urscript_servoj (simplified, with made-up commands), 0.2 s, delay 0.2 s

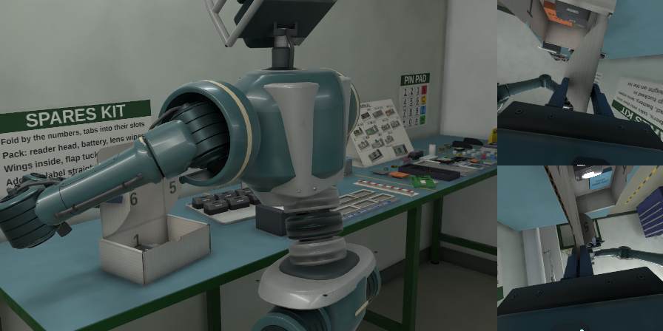R joints 60 45 -51 95 -69 70 -48, 496 -96 1060, 3 82 -57, -100 4 1, 2. L joints 57 44 -69 86 138 -54 99, 488 59 984, -4 -95 -31, 100 -4 -1, 41. Torso joints 424. Base. Camera -517 907 1346, 56 -80 -22, -82 -57 -2
right: servoj([1.0524, 0.7836, -0.8957, 1.6577, -1.2102, 1.2130, -0.8437])
right: rq_move(249)
left: servoj([1.0035, 0.7669, -1.2081, 1.5088, 2.4104, -0.9436, 1.7247])
left: rq_move(160)
set_torso([0.424])
set_base([0.000, 0.000, 0.0000])

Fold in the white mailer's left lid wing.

right: servoj([1.0509, 0.7844, -0.8954, 1.6607, -1.2114, 1.2092, -0.8411])
right: rq_move(255)
left: servoj([1.0157, 0.7357, -1.2076, 1.4658, 2.4054, -0.9492, 1.7277])
left: rq_move(252)
set_base([0.000, 0.000, 0.0001])
